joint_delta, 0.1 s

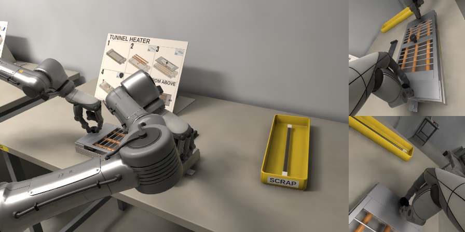R joints 86 73 -77 109 79 -115 140, 616 -420 53, 0 1 -100, -1 -100 -1, 5, tips 16 37 133, 17 69 134, 7 48 68, -11 46 60. L joints 116 42 -103 104 103 -31 22, 632 -67 52, 0 1 -100, -47 88 1, 0, tips 17 -42 132, 17 -68 133, 7 -48 68, -11 -47 60. Torso joints 527. Base. Camera -97 -836 605, 76 46 -46, 49 -87 -6

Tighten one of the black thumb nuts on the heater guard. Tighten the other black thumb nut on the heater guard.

R499498500497499501499495t506547471i511448467m500500500r500500500 L502498494498493503515499t507455468i511549469m500500500r500500500
